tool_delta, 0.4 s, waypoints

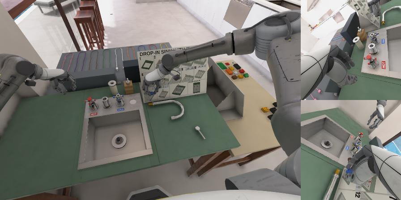R 10 549 512, 1 100 1, -99 1 -11, 13, tips 16 35 134, 26 63 135, 7 65 135, -11 47 60. L -425 492 478, 0 100 0, -63 0 -77, 28, tips 15 -29 134, 26 -73 135, 7 -73 135, -11 -43 71. Base. Head -12 50. Camera 1495, 0 77 64, 100 0 0

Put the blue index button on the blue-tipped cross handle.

R494600477499500472487t500511497i499495498m500494498r500500500 L500500500500500500501t500500500i500500500m500500500r500500500 B500500500 E499499
